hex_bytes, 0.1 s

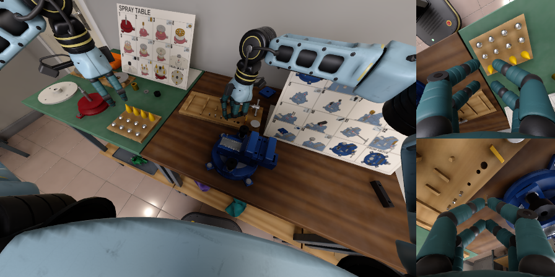R 80 365 351, -16 99 -5, 42 2 -91, 1, tips 18 -7 131, 19 9 131, -19 6 130, -19 -6 130. L -276 275 334, 0 100 0, -66 0 75, 16, tips 19 17 131, 19 -16 131, -19 -16 131, -19 16 131. Base. Camera 456, 0 83 56, 100 0 0

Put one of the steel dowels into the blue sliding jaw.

8108E373384B7E2960FFF800800800800800800800800800800800800800800800800800800DB3800800800800800800800800800800800800800800800
